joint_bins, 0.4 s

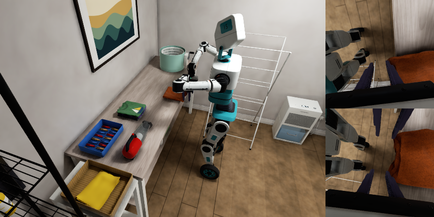R joints 95 40 -112 124 88 -62 -9, 332 -98 30, -7 19 -98, 100 1 -7, 39. L joints 93 29 -109 119 88 -63 -1, 331 41 31, -7 -18 -98, 100 0 -7, 42. Torso joints 399. Base. Camera 25 1518 1111, 27 -73 -62, -94 -35 0

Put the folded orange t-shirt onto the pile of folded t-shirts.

129 129 127 135 124 129 135 88 129 128 127 135 125 129 136 91 129 128 128 128
